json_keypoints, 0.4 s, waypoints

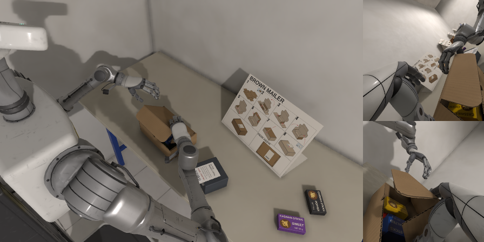R 554 18 973, 42 49 -77, 34 70 63, 83, tips 11 1 134, 25 103 135, 6 98 135, -11 94 131. L 563 219 1049, 34 -38 -86, -44 74 -51, 83, tips 11 -1 134, 25 -101 135, 7 -101 135, -11 -102 131. Base. Camera 27 -559 1890, 47 49 -73, 71 -71 -1
{"right": {"points": [503.6, -40.4, 1064.9, 535.8, -17.9, 940.4, 571.4, 54.0, 1005.2], "thumb": [10.6, 1.3, 133.5], "index": [25.0, 103.3, 135.2], "middle": [6.4, 98.0, 135.2], "ring": [-11.0, 94.1, 131.2]}, "left": {"points": [522.1, 265.5, 1152.2, 540.1, 257.7, 1023.0, 585.8, 181.2, 1075.3], "thumb": [10.6, -1.5, 133.6], "index": [24.9, -100.9, 135.3], "middle": [6.5, -101.1, 135.3], "ring": [-11.4, -101.8, 131.5]}, "base": [0.0, 0.0, 0.000]}

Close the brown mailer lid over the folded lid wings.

{"right": {"points": [503.7, -40.4, 1063.3, 536.4, -17.2, 939.5, 571.0, 53.0, 1002.8], "thumb": [9.6, 2.9, 133.8], "index": [24.8, 98.9, 135.3], "middle": [6.4, 97.8, 135.3], "ring": [-11.1, 94.5, 131.2]}, "left": {"points": [503.7, 237.8, 1185.3, 517.8, 233.8, 1055.4, 585.8, 173.8, 1106.1], "thumb": [10.8, -1.5, 133.5], "middle": [6.5, -101.2, 135.4], "ring": [-11.4, -101.7, 131.5]}, "base": [0.1, 0.0, 0.000]}
